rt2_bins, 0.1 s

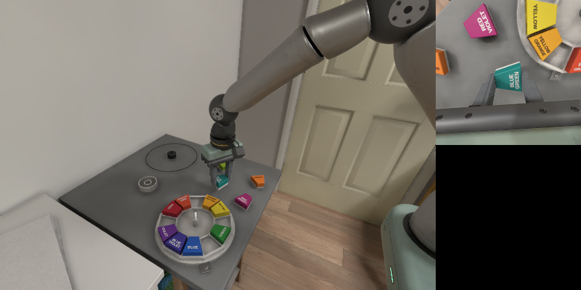R 585 58 876, 0 0 -100, 52 85 0, 39. Base. Camera 353 525 1302, 40 -76 -51, -88 -48 3

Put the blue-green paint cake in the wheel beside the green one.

0 123 143 132 128 128 160 171 128 128 128
